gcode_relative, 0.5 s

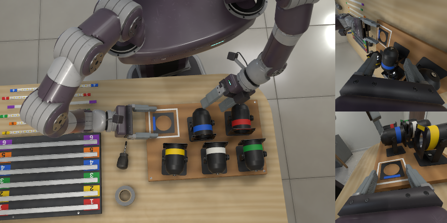R 273 -174 19, 26 92 -29, 96 -27 0, 79. L 302 16 105, 10 -68 -72, 17 73 -67, 74. Base. Camera 581 -241 1203, -27 10 -96, 32 95 1

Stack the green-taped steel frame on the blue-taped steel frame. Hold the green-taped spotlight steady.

T1 G91 G1 X0.2 Y1.0 Z8.6 A0.2 B0.2 C0.7 S76.0
T2 G91 G1 X1.9 Y2.0 Z13.1 A0.4 B-2.1 C-0.5 S74.2
